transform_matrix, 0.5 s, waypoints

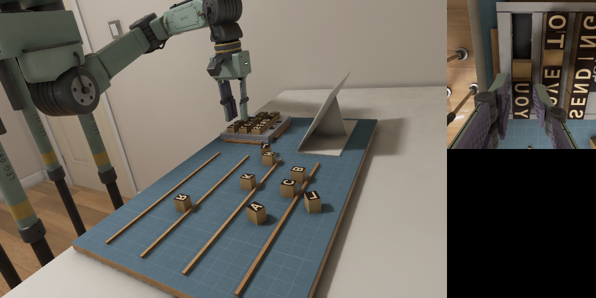R 572 184 75, 0 0 -100, 98 -18 -1, 26. Base. Camera 844 -506 295, -40 83 -39, 92 36 -16
matrix: 0.179 0.984 -0.005 0.572 0.984 -0.179 0.002 0.184 0.001 -0.005 -1.000 0.075; gripper: 0.026
base: 0.000 0.000 0.000

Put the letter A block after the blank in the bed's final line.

matrix: 0.358 0.934 0.000 0.644 0.934 -0.358 -0.003 0.012 -0.002 0.001 -1.000 0.077; gripper: 0.030
